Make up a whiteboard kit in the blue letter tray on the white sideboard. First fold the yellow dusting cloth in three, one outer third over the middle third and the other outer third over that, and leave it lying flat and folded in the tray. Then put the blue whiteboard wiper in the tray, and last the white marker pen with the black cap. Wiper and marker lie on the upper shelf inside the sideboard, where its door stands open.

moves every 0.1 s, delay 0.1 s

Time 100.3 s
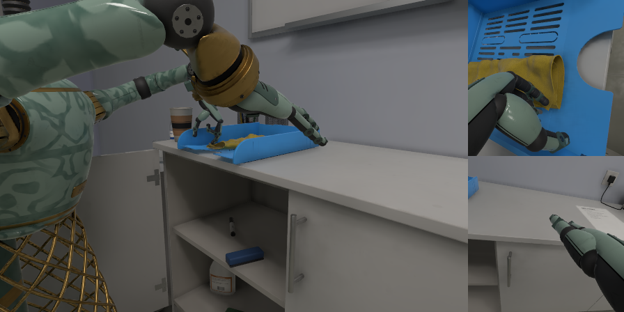C512 R504517345490584553597497524024t547587563i523620581m504627588e435498306 L473531472460591497409459492030t512490604i512431605m505463562e421495496

L479472492
L479472491
L487483494
hold
L499500500
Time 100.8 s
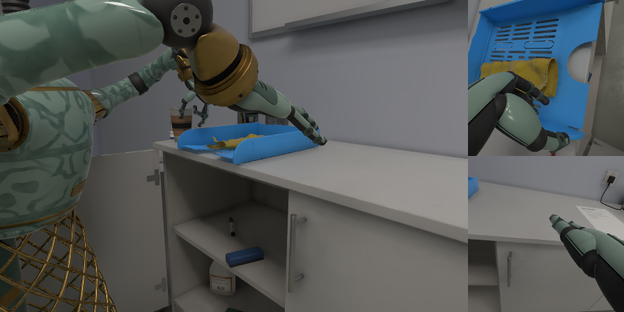C512 R504517345490584553597497524024t547587563i523620581m504627588e435498306 L465518468460592497409460492030t512490604i513432605m505463562e419492496

hold
L501500499
L512503494
L525506488499500500500
L530507486
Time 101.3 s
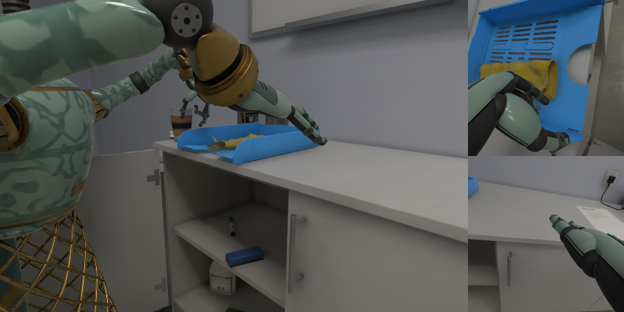C512 R504517345490584553597497524024t547587563i523620581m504627588e435498306 L469519467459591497409459493030t512490604i513432605m505463562e423490493

L529508487
L524510489
L519512492
L513514495
L508516497
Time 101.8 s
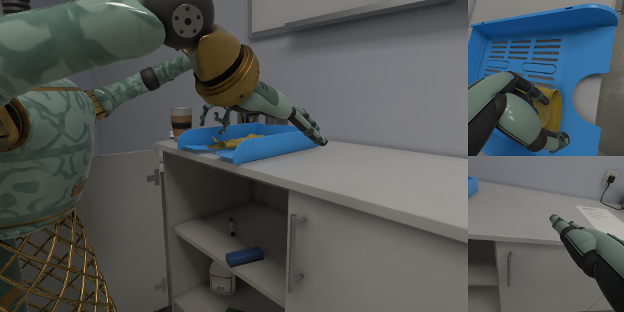C512 R504517345490584553597497524024t547587563i523620581m504627588e434498305 L483525460459591496409459493030t512490604i513432605m505463562e433489487

L505515498e507509498
L502513499
L501511500
L500510500
L499510499
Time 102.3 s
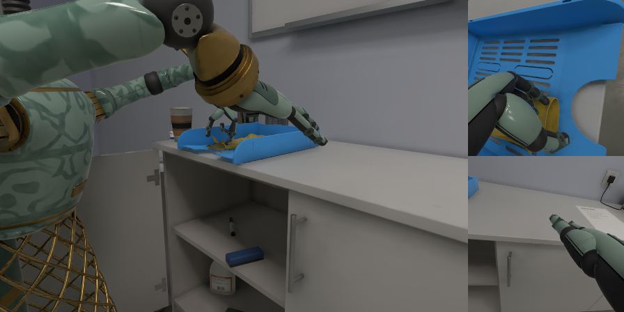C512 R504517345490584553597497524024t547587563i523620581m504627588e434498306 L486532460459591496409459493030t512490604i513432605m505463562e434493487

L499509499
L499505500
hold
Li500499500
hold
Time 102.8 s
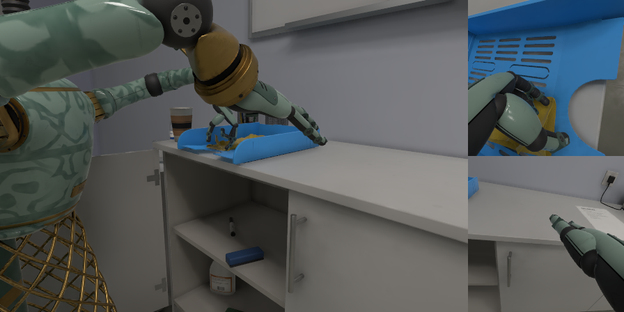C512 R504517345490584554597497524024t547587563i523620581m504627588e435498306 L486535459460591496409460493029t512490604i513433605m505463562e434493487

hold
L498494500
L496487500500500501500i500498501
L492482498
L487481495
L482481492i500501500
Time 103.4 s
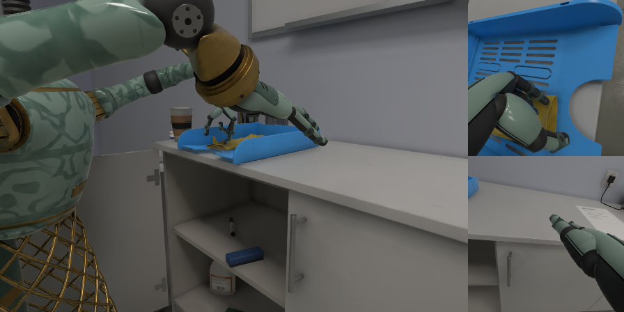C512 R504517345490584553597497524024t547587563i523620581m504627588e434498306 L483528458459591496409459493030t512490604i513431606m505463562e433490487

L478480490
L477480490
L479482491e497495500
L487489495
L495497498
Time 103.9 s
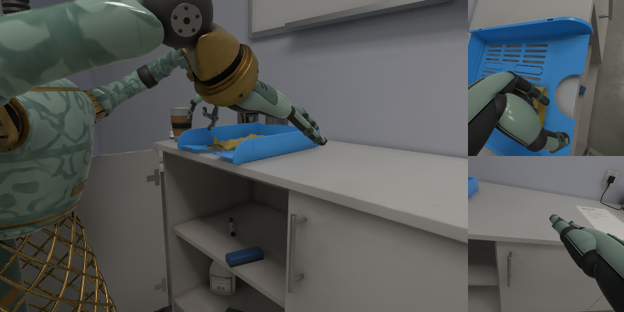C512 R504517345490584554597497524024t547587563i523620581m504627588e434498306 L473518453459591496409459493030t512490604i513432606m505463562e429487488

hold
hold
hold
hold
L508505511
L518510522
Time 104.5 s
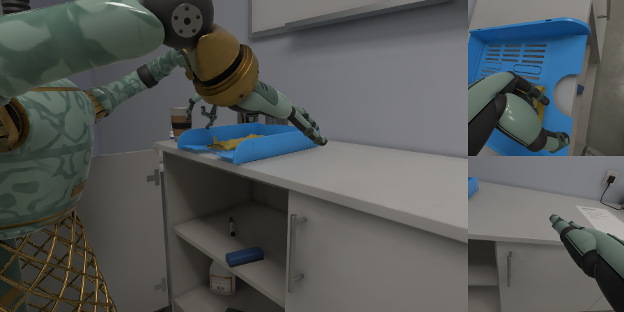C512 R504517345490584554597497524024t547587563i523620581m504627588e434498306 L474519455459591496409459493030t512490604i513432606m505463562e429488488

L520513525
L517514523501500499500
L511514518
L505515514
L500514511
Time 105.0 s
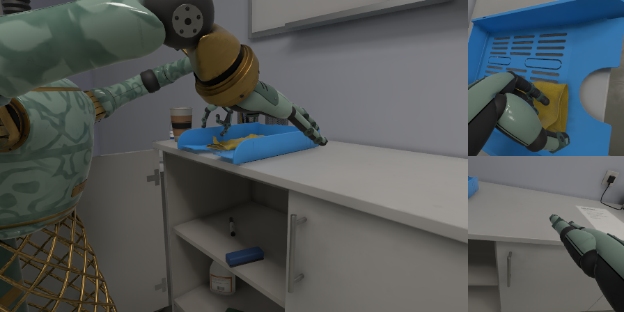C512 R504517345490584553597497524024t547587563i523620581m504627588e434498306 L483527466459591497409459493030t512490604i513432606m505463562e430491489

L496513508
L492511506
L491508506
L492507505
L493507503
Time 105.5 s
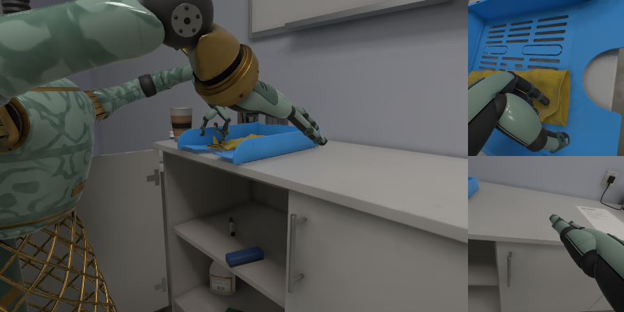C512 R504517345490584553597497524024t547587563i523620581m504627588e434498306 L480533470460591497409459493030t512490604i513432606m505463562e426494493

L495507502
L497507501
L498504501
hold
hold
